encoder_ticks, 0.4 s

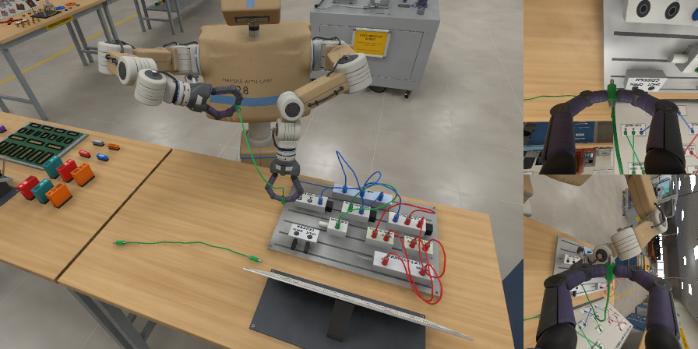R joints 118 29 -103 76 -20 69 106, 411 -35 415, -32 85 -43, 18 50 85, 6, tips 0 -12 129, 0 11 130. L joints 106 6 -112 90 -63 -7 70, 487 80 105, 37 -8 -93, 25 97 2, 7, tips 0 14 130, 0 -10 130. Torso joints 474. Base. Camera 1184 48 871, -73 -3 -68, -1 100 -4
3392,2375,877,2907,1817,2837,3249,6,0,-12,129,0,11,130,3260,2119,774,3075,1336,1971,2842,7,0,14,130,0,-10,130,474,0,0,2048

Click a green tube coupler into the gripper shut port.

3445,2288,709,2907,1896,2786,2987,0,0,1,120,0,-10,115,3216,2118,751,2907,1293,1949,2966,0,0,-1,119,0,13,113,474,0,0,2048
